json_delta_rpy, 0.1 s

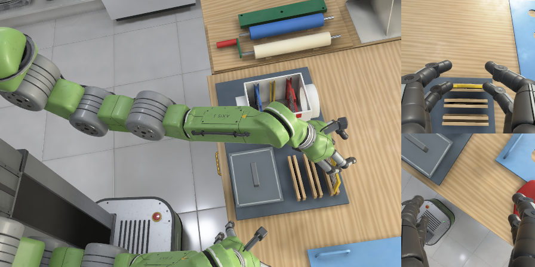R 588 -183 158, 20 28 -94, 68 -73 -7, 126, tips 18 -74 147, 18 74 147, -18 74 147, -18 -74 147. L 824 55 174, 64 8 -76, 12 -99 0, 48, tips 18 32 147, 18 -32 147, -18 -32 147, -18 32 147. Base. Camera 622 -341 1064, -14 46 -88, 99 1 -16

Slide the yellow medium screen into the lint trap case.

{"left": {"position": {"x": 0.2, "y": 0.0, "z": -0.5}, "rotation": {"roll": 0.1, "pitch": 0.2, "yaw": -0.2}}}
